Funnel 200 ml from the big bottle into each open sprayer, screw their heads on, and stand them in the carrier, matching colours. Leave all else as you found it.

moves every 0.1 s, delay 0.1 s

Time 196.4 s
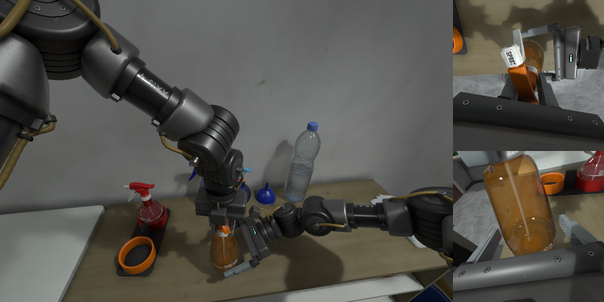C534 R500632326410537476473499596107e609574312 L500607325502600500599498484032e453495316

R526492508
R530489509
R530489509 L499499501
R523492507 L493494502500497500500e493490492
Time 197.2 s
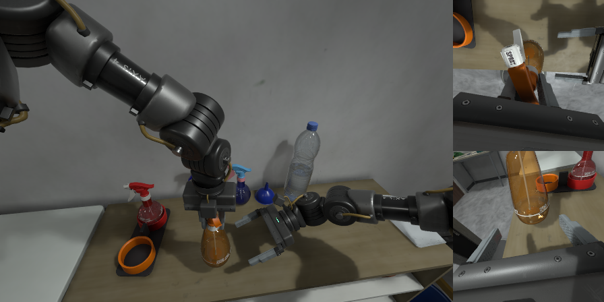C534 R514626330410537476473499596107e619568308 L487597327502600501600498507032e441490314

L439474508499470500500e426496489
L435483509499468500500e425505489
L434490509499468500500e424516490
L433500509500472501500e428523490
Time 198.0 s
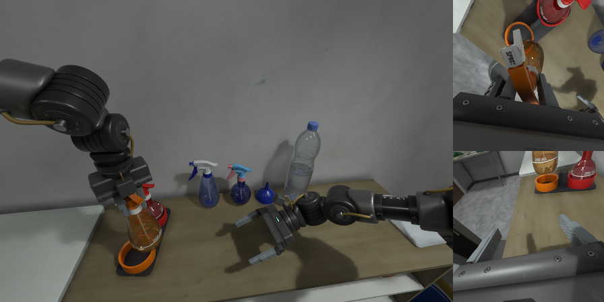C534 R514626330410537476473499596107e619567308 L440596332502600501579498561032e388504307

L474517504e474523495
L488510502
L496505502
hold
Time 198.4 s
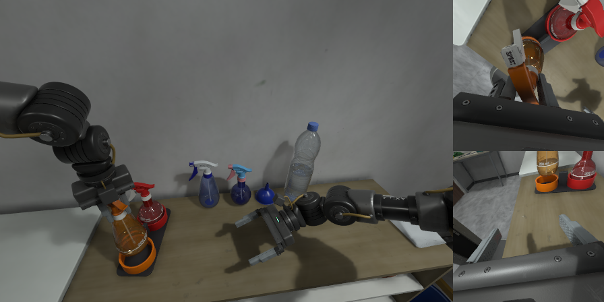C534 R514627330410537476473499596107e619568308 L433601333501600501579498561032e382511306

hold
L501500501499499500500
hold
hold
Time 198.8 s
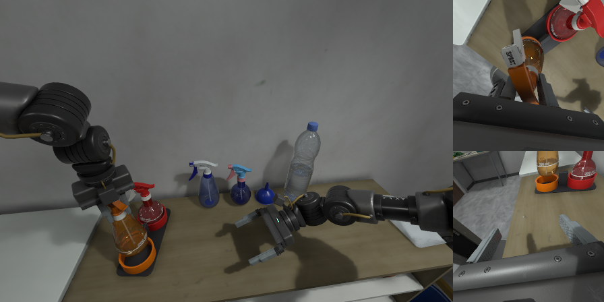C534 R514627330410537476473499596107e619568308 L433601333501600500578499562032e382511306

hold
hold
hold
hold
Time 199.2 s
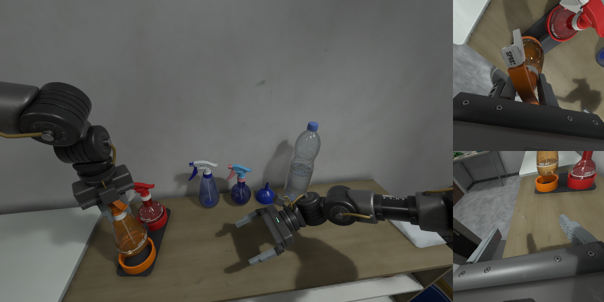C534 R514626330410537476473499596107e619568308 L433601333501600500578499562032e382511306

R501501500
hold
hold
R500502501
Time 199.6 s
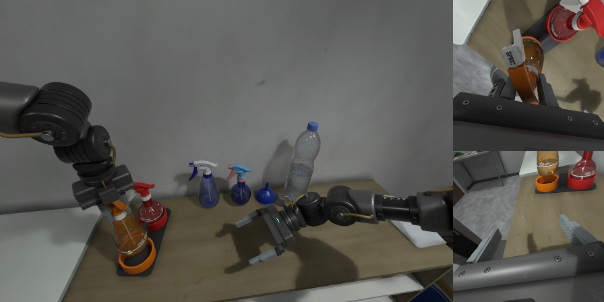C534 R514626329410537476473499596107e619568308 L433601333501600500578499562032e382511306

hold
hold
hold
hold
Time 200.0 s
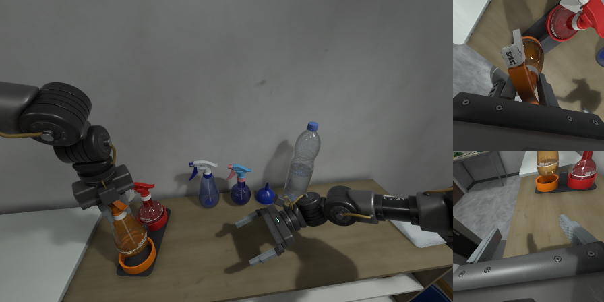C534 R514626330410537476473499596107e619568308 L433601333501600500578499562032e382511306

hold
hold
hold
hold
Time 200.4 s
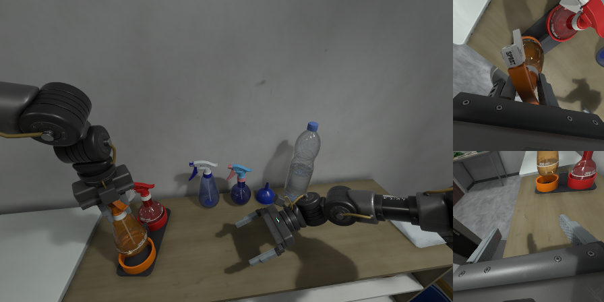C534 R514627330410537476473499596107e619568308 L433601333501600500578499562032e382511306

hold
hold
hold
hold
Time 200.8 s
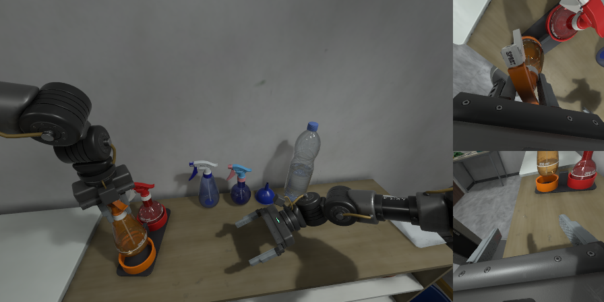C534 R514626330410537476473499596107e619568308 L433601333501600500578499562032e382511306

hold
hold
hold
hold
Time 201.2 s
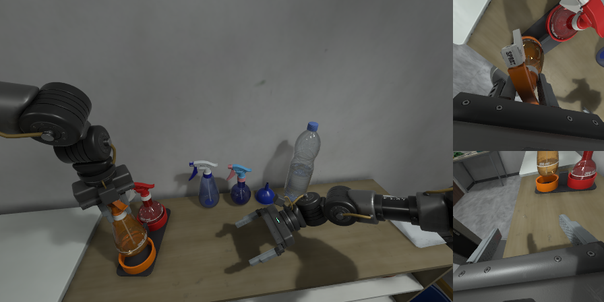C534 R514626330410537476473499596107e619568308 L433601333501600500578499562032e382511306

hold
hold
hold
hold
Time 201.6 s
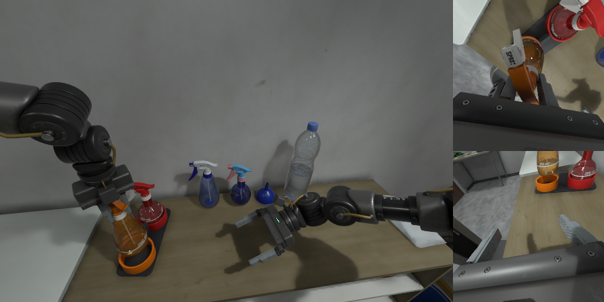C534 R514626330410537476473499596107e619568308 L433601333501600500578499562032e382511306

hold
hold
hold
hold
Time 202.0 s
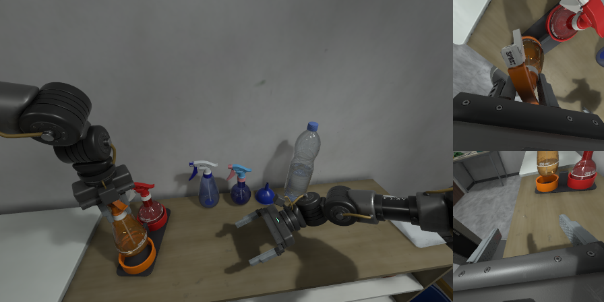C534 R514626330410537476473499596107e619568308 L433601333501600500578499562032e382511306

hold
hold
hold
hold
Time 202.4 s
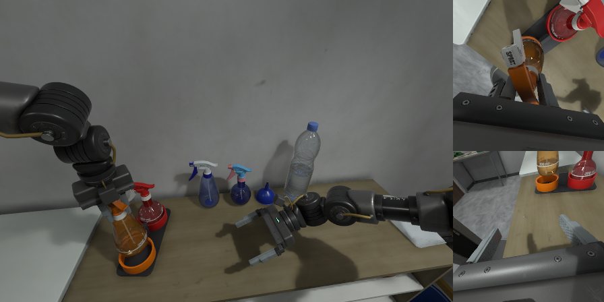C534 R514626330410537476473499596107e619568308 L433601333501600500578499562032e382511306

hold
hold
hold
hold
